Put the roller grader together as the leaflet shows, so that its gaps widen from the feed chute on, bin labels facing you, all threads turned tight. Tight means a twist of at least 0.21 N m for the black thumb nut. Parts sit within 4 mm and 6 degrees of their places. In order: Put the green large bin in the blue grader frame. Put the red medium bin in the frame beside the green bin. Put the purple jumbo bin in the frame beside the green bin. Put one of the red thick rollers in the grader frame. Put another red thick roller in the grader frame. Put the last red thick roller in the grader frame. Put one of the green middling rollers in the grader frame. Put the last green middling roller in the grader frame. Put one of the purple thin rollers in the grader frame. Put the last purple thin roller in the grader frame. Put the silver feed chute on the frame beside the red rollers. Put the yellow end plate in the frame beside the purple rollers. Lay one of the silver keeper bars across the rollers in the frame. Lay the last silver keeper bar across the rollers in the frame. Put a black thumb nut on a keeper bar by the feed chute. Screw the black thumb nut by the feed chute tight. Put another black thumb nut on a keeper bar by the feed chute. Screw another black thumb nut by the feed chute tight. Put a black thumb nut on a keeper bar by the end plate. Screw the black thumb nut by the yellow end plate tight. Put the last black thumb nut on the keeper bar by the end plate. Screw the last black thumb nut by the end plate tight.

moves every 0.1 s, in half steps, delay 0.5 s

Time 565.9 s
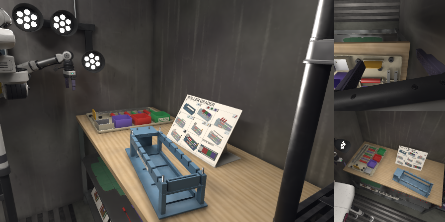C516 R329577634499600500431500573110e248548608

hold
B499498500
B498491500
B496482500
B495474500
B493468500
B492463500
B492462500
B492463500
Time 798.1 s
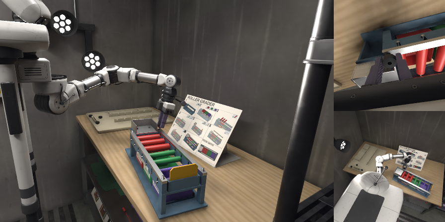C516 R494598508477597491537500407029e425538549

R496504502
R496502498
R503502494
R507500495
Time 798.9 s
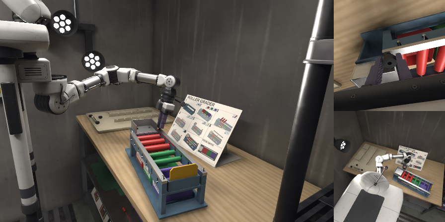C516 R493599508477597491537500407029e425539550

R502510500500516498500
R504508500500530498500
R504508500500538498500
R504506500500538498500
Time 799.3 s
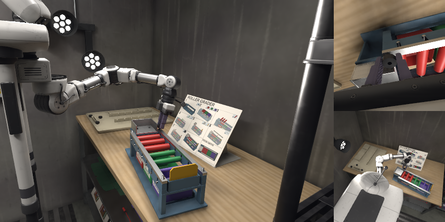C516 R493600508476597491537500407029e425539550

R504500500500526498500
R504492500
hold
R502490500
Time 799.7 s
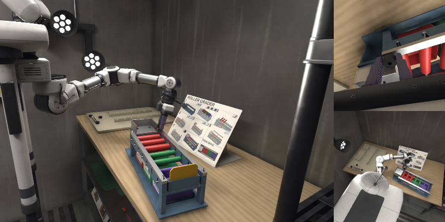C516 R493600508475597495520500402029e426540549

hold
hold
R504496500
R504498500500500500510
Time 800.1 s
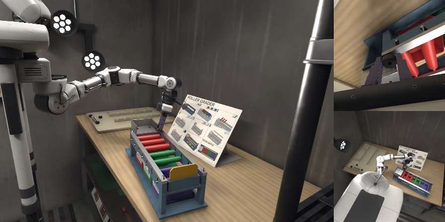C516 R493600508475597498509500400029e427539548

R504500500500500500503
R504500500500500496500
R502500500501500486500
R498500500502498474500
R498500502503496466500
R502502502503498466500
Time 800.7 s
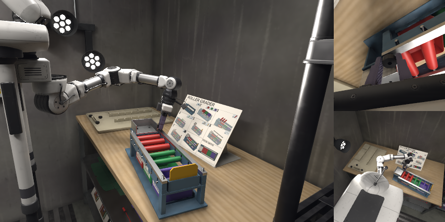C516 R493600508475597498509500400029e427540548

R516502505502498480500
R523500508501500492500
R497500506
R466500499
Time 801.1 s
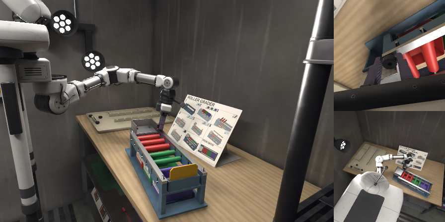C516 R494600508487599499509500400032e420538552

R465500493
R489500489
R523502492
R544502500
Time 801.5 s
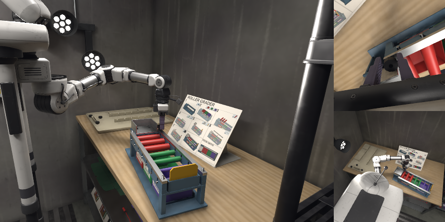C516 R496600508500600500510500400032e417538554

R535502507
R511500511
R477500508
R456498498
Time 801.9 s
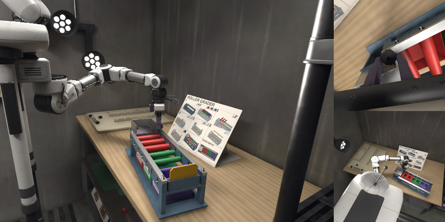C516 R492600507500600500510500401033e416538554

R463500493
R489500489
R523500492
R544500500
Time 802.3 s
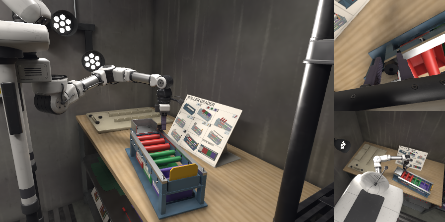C516 R497601509500600500510500401032e417538553

R535500507
R511500511
R477500508
R456500500
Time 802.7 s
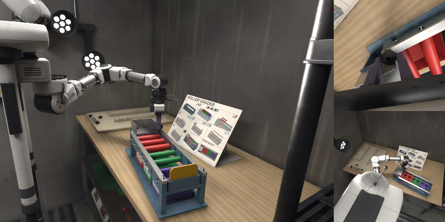C516 R492600507500600500510500401033e416538554

R465500493
R489498489
R523500492
R544500500
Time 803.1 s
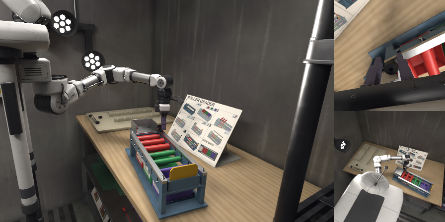C516 R497601509500600500510500401032e417538553

R535500507
R511500511
R477500508
R456500500
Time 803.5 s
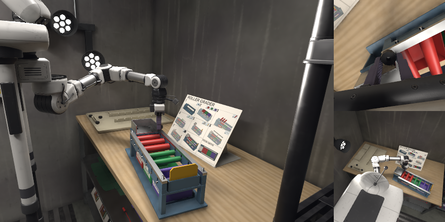C516 R492600507500600500510500401032e416537554

R465500493
R489500489
R523500492
R542500500
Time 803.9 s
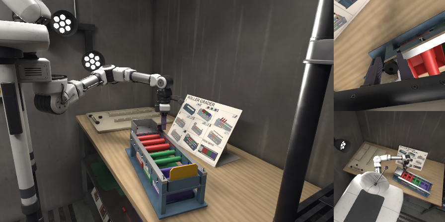C516 R497601509500600500510500401032e417538553

R535500507
R511500511500500500500
R477500508
R456498500
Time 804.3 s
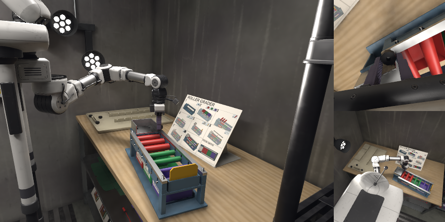C516 R492600507500600500510500401032e416537554

R465498493
R489498489e498504502
R523500492
R544502500
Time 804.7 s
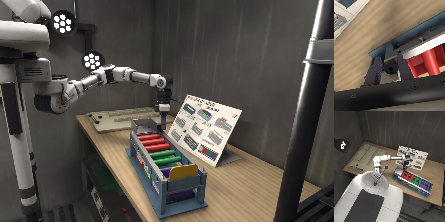C516 R497601509500600500510500401032e418538553

R535502507
R511500511
R477500508
R456500498
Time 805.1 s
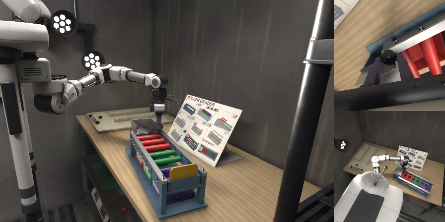C516 R492600507500600500510500401032e416538554

R465500493
R489500489
R523500492
R544500500
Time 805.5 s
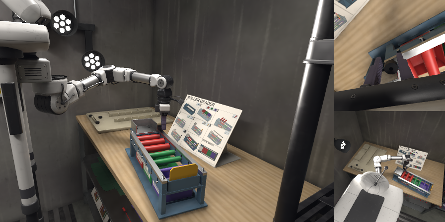C516 R497600509500600500510500401032e418538553

R535500507
R511500511
R477500508
R458500500
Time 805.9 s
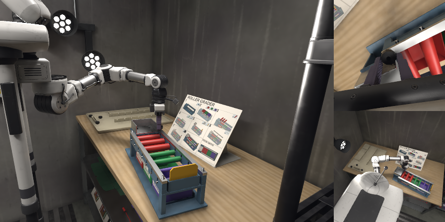C516 R492600507500600500510500401032e416538554

R465500493
R489500489
R523500492
R542500500
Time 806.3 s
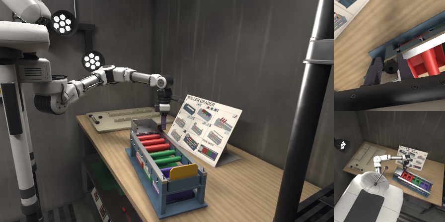C516 R497600509500600500510500401032e418538553

R535500507
R511500511
R477500508
R456500498
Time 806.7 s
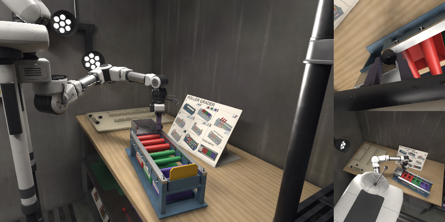C516 R492600507500600500510500401032e416538554

R465500493
R489500489
R523500494
R544500500
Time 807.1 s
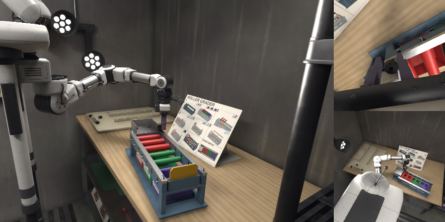C516 R497601509500600500510500401032e418538553

R535500507
R511500511
R477500508
R456498498
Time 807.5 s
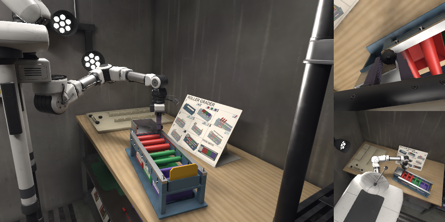C516 R492600507500600500510500401032e416537554

R463500493
R489500489
R523500492
R544500498
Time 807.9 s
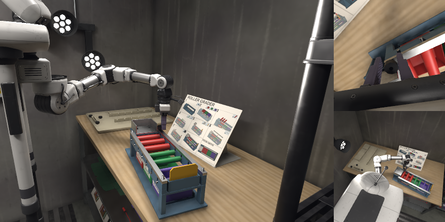C516 R497601509500600500510500401032e418538553

R536500499
hold
R504500498
hold
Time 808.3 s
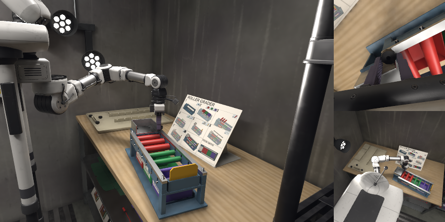C516 R492600507500600500510500401032e416537554

hold
R499500506
R495500514
R475500510
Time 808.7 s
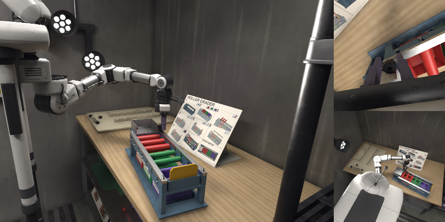C516 R498601507499600500510500401032e420538552

R456500498
R463500493
R489498489
R523500492
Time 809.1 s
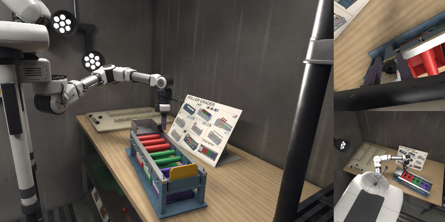C516 R497601508500600500510500401032e419538553

R544500500
R535500507
R511500511
R477500508
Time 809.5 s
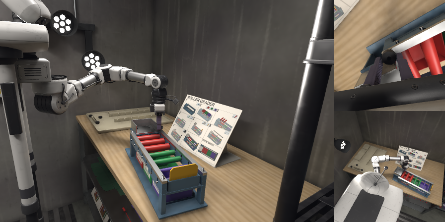C516 R492600507500600500510500401032e415537554

R456500500
R465500493
R489500489
R523500492
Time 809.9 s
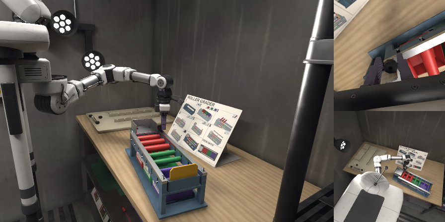C516 R497601508499600500510500401032e419538553

R542500500
R535500507
R511500511
R477500508e477506514
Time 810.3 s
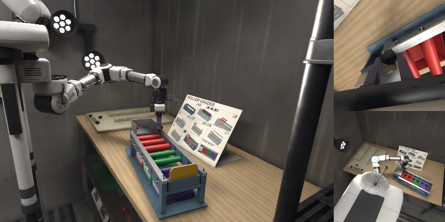C516 R492600507500600500510500401032e415537554

R456500500
R465500493
R489500489
R523500492
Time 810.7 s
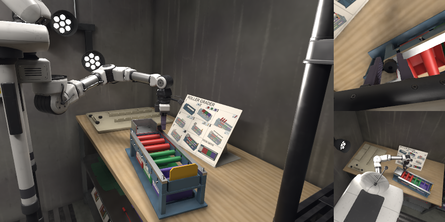C516 R497601508499600500510500401032e419537553

R544500500
R537500507
R513500511
R477500508
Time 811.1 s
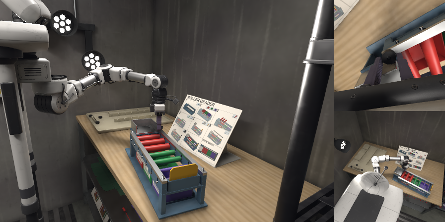C516 R491600507500600500510500401032e415538555

R456500498
R461500492
R487498489
R523500492
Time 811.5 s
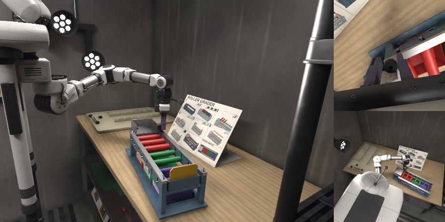C516 R497601508499600500510500401032e419538553

R544502500500498502500
R534502501500484500500
R512502499500470498500
R498502500498464498500
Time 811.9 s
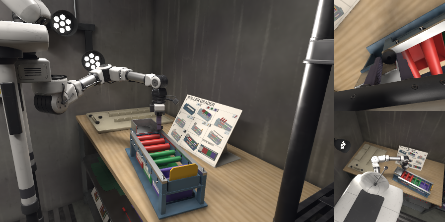C516 R491600507500600500510500401032e415537555

R492502499498462500500
R490502497498462500500
R490502497500460500500
R490502497498460500500
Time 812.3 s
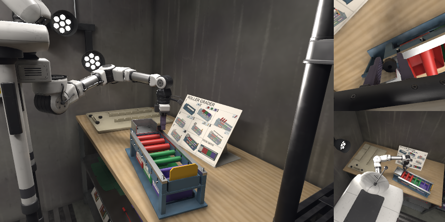C516 R497601508500600501521501402033e419537552

R488502495498464502468
R494502497498476502500
hold
R500500500500498500500
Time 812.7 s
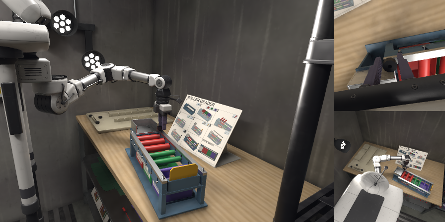C516 R496601509500600501547500412032e417535553

hold
hold
R502500498500502498500
R502500498500516498500
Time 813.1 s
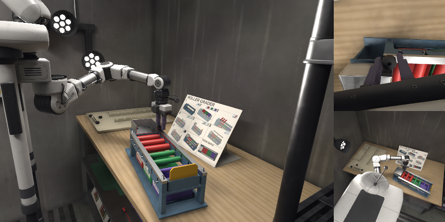C516 R494601508499600500562501421029e416534553

R502500498500532500500
R502500498498542500500
R502500498498544500500
R502500498500544498500
R502500498500544498500
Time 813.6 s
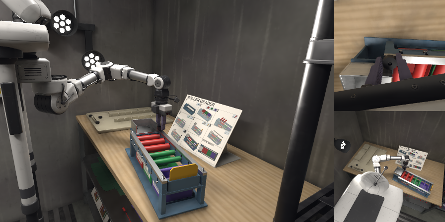C516 R494601508500600501559501419029e416534553

R500500498500544500500
R500500498500540500500
R500500500500526500500
R500500500
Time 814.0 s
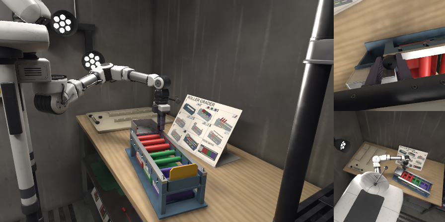C516 R494601508500600500533500406029e417536553

hold
hold
R500500500500502500510
R500500500500502500504
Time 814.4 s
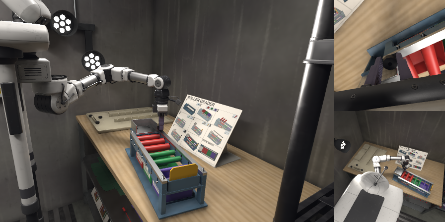C516 R495601508500600500509500400029e417538554

hold
hold
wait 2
R500480500
R500444500
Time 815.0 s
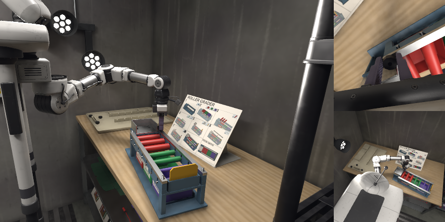C516 R495601508500600500508500400033e417538554

R487424511500500500504
R467430529500502500500
R445452549500504500500e434488524
R430476566500506500500
R421492575500508500500
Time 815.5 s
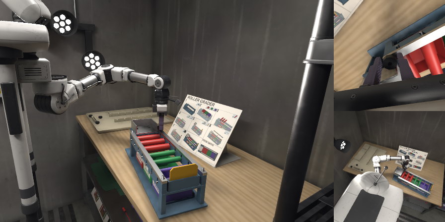C516 R495598508500600500507500400033e417535553

R417500577500508502500
R417504577500506502500
R417508577500504500500
R417514577500506500500
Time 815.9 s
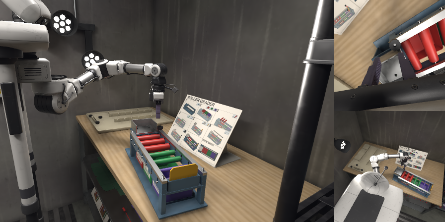C516 R487586515500600500505500400037e404532557

R417518575500508502500
R419524575502508502500
R421528575502508500500
R421532573500508500500
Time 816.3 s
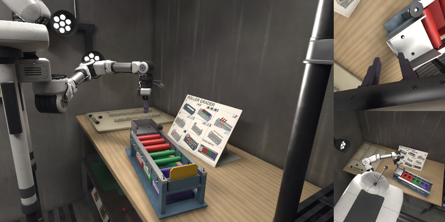C516 R470586531500600500500500400037e382535562

R421534573500506502500
R421532573500506502500
R421532573502506500500
R419532573502506500500
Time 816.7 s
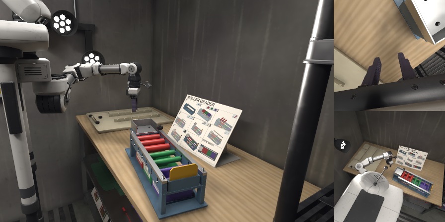C516 R452590547500600500495500400037e361540562

R419532573500506500500
R421532573500506500500
R421532573500508502500
R421532573502508502500
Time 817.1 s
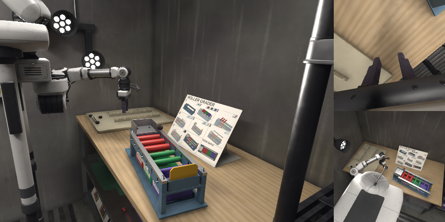C516 R436597562500600499490499401037e344547558

R419532573502506500500
R419532573500506500500
R419532573500506500500e470526479
R421532573500506500500e477524484
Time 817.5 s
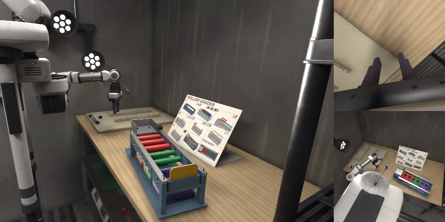C516 R419604578500600500485500401037e331552552

R421532573502506500500e481520486
R421532571502508502500e489518493
R421534571502508502500e494516495
R439526557
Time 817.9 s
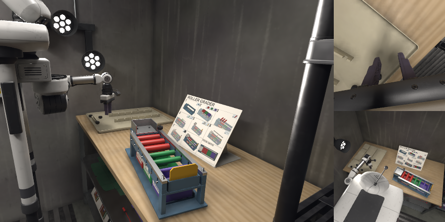C516 R402610593500600499480499402037e324557548

R469512529500502500500
hold
hold
hold
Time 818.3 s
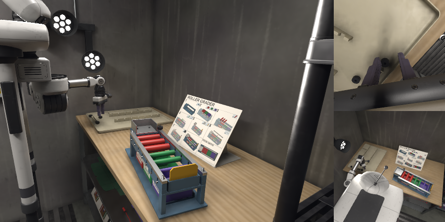C516 R386617608500600500474500403037e321561546

hold
R500518500
R500538500
R500546500502500500500
